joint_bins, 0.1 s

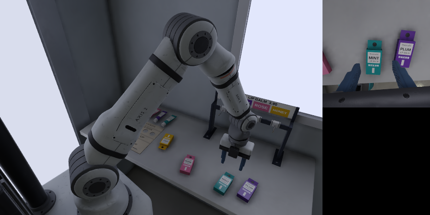R joints 23 37 112 0 31 -34, 514 -189 935, -1 0 -100, 20 -98 0, 60. Torso joints 593. Base. Camera -60 -382 1594, 58 58 -57, 69 -72 -4

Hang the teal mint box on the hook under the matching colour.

128 135 130 127 121 136 139 128 128 128 128
